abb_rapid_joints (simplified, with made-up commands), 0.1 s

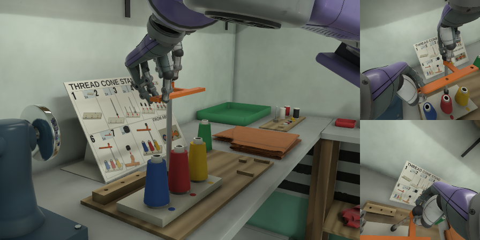R joints 140 1 -97 89 77 -94 105, 511 97 304, 1 0 -100, 95 -32 1, 28, tips 15 25 124, 25 67 126, 7 68 125, -11 43 56. L joints 147 81 -111 132 77 -58 63, 450 219 267, 1 -31 -95, -100 -1 0, 16, tips 16 -30 124, 24 -61 125, 6 -61 126, -10 -43 56. Torso joints 415. Base. Camera 41 734 360, 55 -81 -21, -82 -57 1
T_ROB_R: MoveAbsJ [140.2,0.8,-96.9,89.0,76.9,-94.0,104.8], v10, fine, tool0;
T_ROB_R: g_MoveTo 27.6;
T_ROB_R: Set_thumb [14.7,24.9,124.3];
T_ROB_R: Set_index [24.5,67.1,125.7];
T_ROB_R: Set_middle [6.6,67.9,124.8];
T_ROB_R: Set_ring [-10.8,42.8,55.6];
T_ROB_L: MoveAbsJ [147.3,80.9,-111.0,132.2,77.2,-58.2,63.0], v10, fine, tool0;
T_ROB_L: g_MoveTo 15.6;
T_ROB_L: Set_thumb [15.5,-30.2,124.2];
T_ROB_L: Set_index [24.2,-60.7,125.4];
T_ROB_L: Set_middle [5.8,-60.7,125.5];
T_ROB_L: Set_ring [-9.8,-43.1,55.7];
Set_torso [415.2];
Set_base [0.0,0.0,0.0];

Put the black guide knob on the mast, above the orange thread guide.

T_ROB_R: MoveAbsJ [137.7,9.9,-94.8,97.1,73.3,-80.1,82.2], v400, fine, tool0;
T_ROB_R: g_MoveTo 30.1;
T_ROB_R: Set_thumb [14.7,23.5,124.3];
T_ROB_R: Set_index [24.5,68.0,125.7];
T_ROB_R: Set_middle [6.5,69.0,124.8];
T_ROB_R: Set_ring [-10.8,42.8,55.5];
T_ROB_L: MoveAbsJ [146.9,80.8,-111.3,132.1,76.9,-57.9,63.1], v20, fine, tool0;
T_ROB_L: g_MoveTo 0.7;
T_ROB_L: Set_thumb [16.4,-40.8,121.4];
T_ROB_L: Set_index [23.3,-54.8,123.6];
T_ROB_L: Set_middle [5.5,-54.8,123.3];
T_ROB_L: Set_ring [-9.8,-43.2,55.6];
Set_torso [417.0];
Set_base [-0.1,0.0,0.0];
